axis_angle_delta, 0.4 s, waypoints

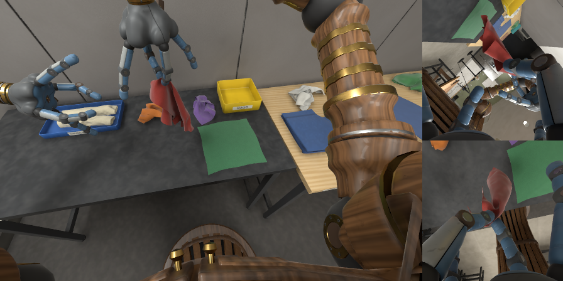R 561 58 364, -1 0 -100, -86 -51 1, 0, tips 0 -9 179, 116 0 177, -1 10 179, -119 0 176. L 566 295 293, 0 -94 -34, 100 0 0, 56, tips 0 38 179, 146 0 157, 0 -38 179, -146 0 158. Base. Head -10 54. Camera 108 -9 649, 58 -10 -81, -17 -99 0

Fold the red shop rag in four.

right position: 0.0 0.0 0.0; thumb: 0.0 1.2 -0.7; index: 0.0 0.0 0.0; middle: 0.1 -1.7 -1.0; ring: 0.0 0.0 0.0
left gripper: 5.6; thumb: 0.0 0.0 0.0; index: 0.0 0.0 0.0; middle: 0.0 0.0 0.0; ring: -0.1 0.0 0.0
base: 0.0 0.0 0.0
